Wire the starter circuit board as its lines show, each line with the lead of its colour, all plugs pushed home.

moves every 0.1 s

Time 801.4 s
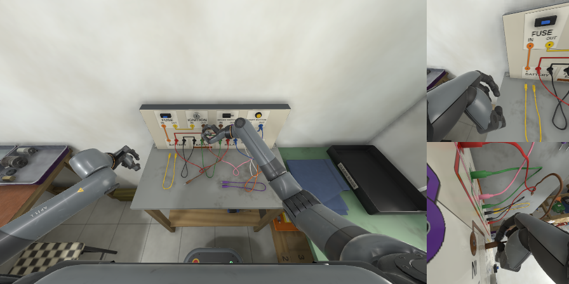C549 R486623383419486557455577454000t513542605i525556610m506545564r486543556e567608283 L418631336535593513557490419010t517472608i526435609m506456575r487460567e379577227 E500549

R502500515
R503499516
hold
R503499517
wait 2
R502500510
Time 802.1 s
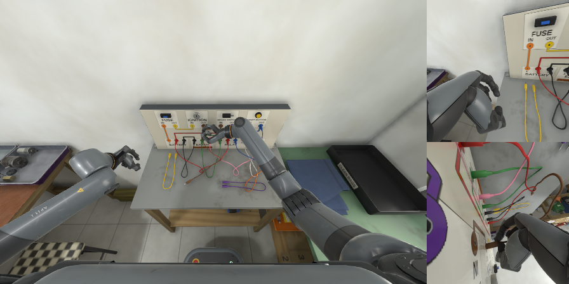C549 R486623384419486557455577454000t513542605i525556610m506545564r486543556e566608284 L418631336535593514557490419010t517472608i526435609m506456575r487460567e379577227 E500549

R502500505t505501500i499493496m500499502r500499503
R502500504t504492502i500502498m500498507r500497506
Rt503487502i501509499m500500508r500499507
Rt504486503i501510500m500500507r500499508
R502500504t505486503m500501508
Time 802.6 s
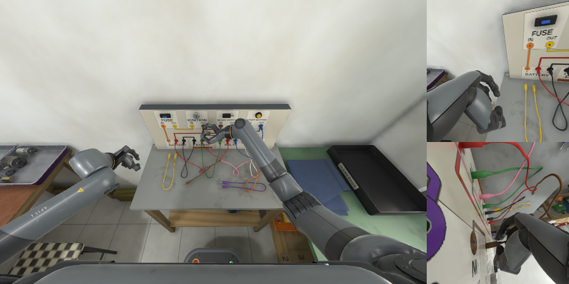C549 R487623383420486558454577456005t515532607i525563609m506544571r487541564e567609281 L418631336535593513557490419010t517472608i526435609m506456575r487460567e379577226 E500549

Rt502494501i500503500m500500506r500499503
R500500499t500499500m500500503
R502499495
R506499492t500501500
R511499488500499499500t500501500m500500499
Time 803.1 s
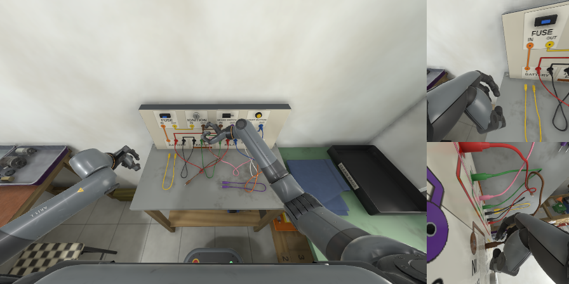C549 R488623381420486558455577456011t517527608i526566609m506544576r487540567e568610279 L418631335535593513557490419010t517472608i526435609m506456575r487460567e379577225 E500549

R515499483500498498500
R515501475501492494500m500500499
R513504468502485489500
R507507465504480485500
R500509464506476483500
